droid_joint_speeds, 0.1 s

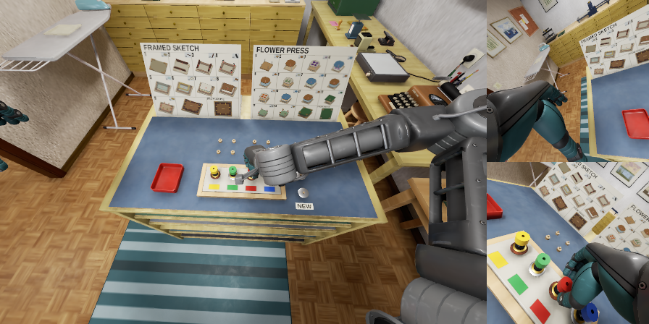R joints 109 53 -113 133 -124 78 -85, 461 -167 943, 0 1 -100, 98 -17 0, 34, tips 15 23 124, 23 71 126, 6 71 125, -10 40 65. L joints 99 53 -61 98 75 -98 40, 560 272 1213, 0 0 -100, -100 0 0, 96, tips 15 12 123, 21 -106 124, 4 -106 125, -13 -107 122. Torso joints 520. Base. Head -24 58. Camera 223 -28 1430, 49 -22 -85, -41 -91 0

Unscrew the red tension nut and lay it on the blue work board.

[-0.14, -0.67, 0.10, -0.48, 0.63, 1.03, 1.81, 0.65, 0.000, 0.000, 0.000, 0.000, 0.000, 0.000, 0.000, 0.000, 0.000, 0.000, 0.000, 0.000, -0.05, 0.03, -0.01, 0.06, -0.01, 0.04, 0.02, 0.00, 0.000, 0.000, 0.000, 0.000, 0.000, 0.000, 0.000, 0.000, 0.000, 0.000, 0.000, 0.000, 0.025, 0.000, 0.000, 0.00, 0.00, 0.00]
